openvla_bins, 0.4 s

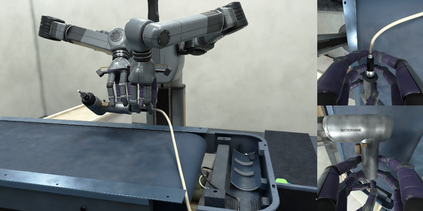R -132 -1 1057, 6 94 -33, 17 31 93, 37, tips 23 -28 175, 22 28 176, -22 24 175, -22 -25 175. L -45 6 1031, 4 87 49, -22 49 -84, 7, tips 22 14 175, 22 -13 175, -22 -16 176, -22 18 175. Camera 582, -3 -97 -24

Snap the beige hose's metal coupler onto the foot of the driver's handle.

128 128 128 128 128 128 36 128 128 128 128 128 128 128 128 128 128 128 128 131 128 127 128 128 128 0 128 124 124 128 133 122 128 133 122 128 124 122
